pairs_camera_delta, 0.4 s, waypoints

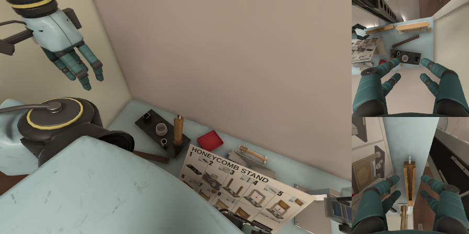R 58 387 559, -38 38 85, -36 78 -51, 42, tips 19 -29 131, 19 29 131, -19 29 131, -19 -29 131. L -221 -101 339, 0 55 84, -83 -46 31, 41, tips 19 29 131, 19 -29 131, -19 -29 131, -19 29 131. Base. Camera 1603, 0 -55 -84

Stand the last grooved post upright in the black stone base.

R: position x=+1 y=+22 z=+35 grip=+1 thumb thumb_x=+0 thumb_y=+0 thumb_z=+0 index index_x=+0 index_y=+0 index_z=+0 middle middle_x=+0 middle_y=+0 middle_z=+0 ring ring_x=+0 ring_y=+0 ring_z=+0 | L: position x=+0 y=+0 z=+0 grip=-1 index index_x=+0 index_y=+0 index_z=+0 middle middle_x=+0 middle_y=+0 middle_z=+0 ring ring_x=+0 ring_y=+0 ring_z=+0 | base forward=+0 left=+0 turn_left=+0.0
